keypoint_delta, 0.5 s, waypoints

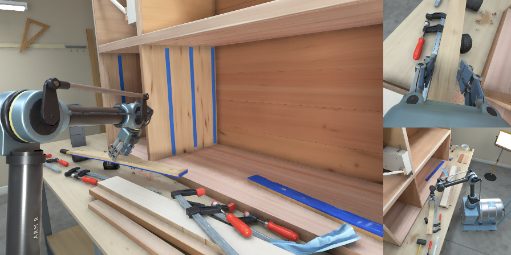R -344 355 1211, -52 78 35, 55 0 83, 61. Camera 436, -1 20 98, 100 4 0

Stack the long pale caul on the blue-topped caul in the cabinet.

R569456441505499512497500494
